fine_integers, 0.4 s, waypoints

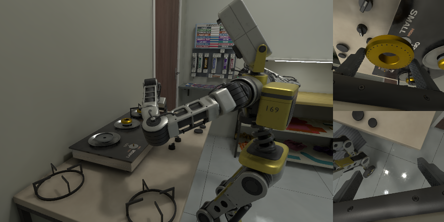R 275 -413 235, 28 38 -88, 81 -59 0, 110. L 440 199 176, 21 -42 -89, 89 45 0, 89. Base. Camera -187 874 517, 61 -73 -32, -77 -64 2
27471,-41283,23467,-25467,-12866,-6330,10986,43972,19940,17562,14198,23078,-3541,8897,0,0,0

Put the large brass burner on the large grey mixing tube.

27474,-41290,23458,-25470,-12868,-6323,11000,51500,33331,17800,12814,23808,-3082,8022,0,1,-4
